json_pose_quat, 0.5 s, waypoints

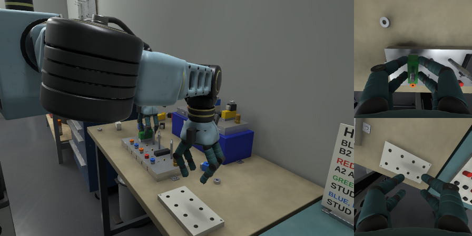R 297 -404 991, 0 0 -100, 28 -96 0, 32, tips 19 -24 131, 19 24 131, -19 24 131, -19 -24 131. L 465 40 923, 0 1 -100, -17 -98 -1, 16, tips 19 16 130, 19 -16 130, -19 -16 130, -19 16 130. Base. Camera -93 -752 1288, 64 71 -30, 74 -67 2
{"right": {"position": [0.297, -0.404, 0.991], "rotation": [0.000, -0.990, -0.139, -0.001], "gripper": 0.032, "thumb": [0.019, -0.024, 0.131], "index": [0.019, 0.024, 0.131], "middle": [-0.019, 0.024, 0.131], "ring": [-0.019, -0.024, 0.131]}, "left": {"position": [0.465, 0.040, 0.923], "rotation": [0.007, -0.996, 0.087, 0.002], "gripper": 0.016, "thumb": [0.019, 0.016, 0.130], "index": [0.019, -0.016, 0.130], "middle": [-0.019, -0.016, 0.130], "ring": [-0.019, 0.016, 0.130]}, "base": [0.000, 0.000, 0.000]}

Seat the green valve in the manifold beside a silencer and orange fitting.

{"right": {"position": [0.297, -0.404, 0.990], "rotation": [0.000, -0.990, -0.143, -0.001], "gripper": 0.031, "thumb": [0.019, -0.023, 0.131], "middle": [-0.019, 0.023, 0.131]}, "left": {"rotation": [0.000, -0.996, 0.087, 0.000], "gripper": 0.023, "thumb": [0.019, 0.020, 0.130], "index": [0.019, -0.020, 0.131], "middle": [-0.019, -0.020, 0.131], "ring": [-0.019, 0.020, 0.130]}}
